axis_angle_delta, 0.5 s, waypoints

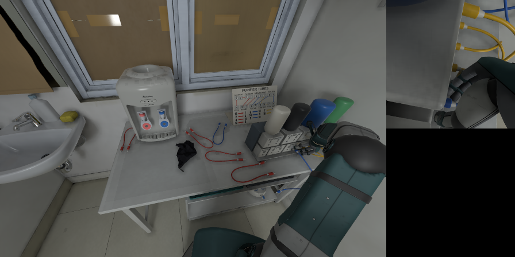R 622 -314 791, 24 46 -85, 11 -89 -45, 28, tips 15 26 124, 21 68 125, 4 68 125. Base. Camera 22 190 1397, 73 15 -66, 20 -98 0

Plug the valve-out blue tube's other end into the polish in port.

position: -5.3 -1.6 5.1; rotation: -0.39 0.18 0.90 12.3; gripper: 3.0; thumb: 0.0 0.0 0.1; index: 0.1 0.1 0.1; middle: 0.0 0.1 0.0
base: 0.0 0.0 0.0
